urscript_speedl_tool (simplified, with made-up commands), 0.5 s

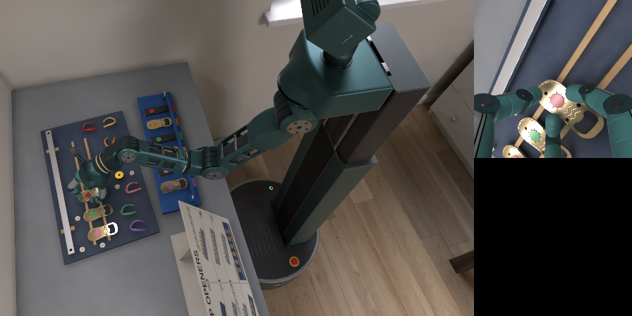R -385 1094 467, -40 90 -16, 84 43 34, 32, tips 0 -23 152, 22 13 154, -22 12 153. Base. Camera 1135, 7 87 49, 100 -9 0

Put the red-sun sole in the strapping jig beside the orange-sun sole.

speedl(in_tool([0.108, 0.086, -0.097, 0.00, 0.00, 0.03]), a=5)
rq_move(226)
set_thumb([0.000, 0.000, 0.000])
set_index([-0.004, -0.003, -0.003])
set_middle([0.004, -0.001, -0.002])
set_base([0.000, 0.000, 0.000])
